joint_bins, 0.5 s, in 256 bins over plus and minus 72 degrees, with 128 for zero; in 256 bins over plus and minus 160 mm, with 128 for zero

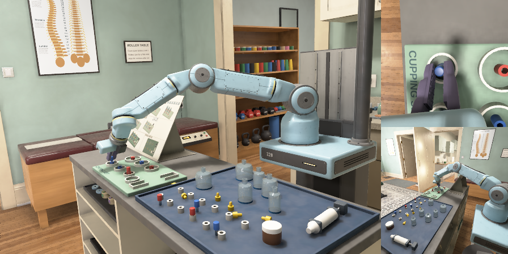R joints 32 70 18 52 -77 61 -109, 705 -399 51, 10 -56 -82, -98 -18 0, 13. Torso joints 520. Base. Camera 1108 762 373, -55 -81 -18, -82 57 -6

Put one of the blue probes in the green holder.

128 128 128 128 128 127 129 82 128 128 128 128
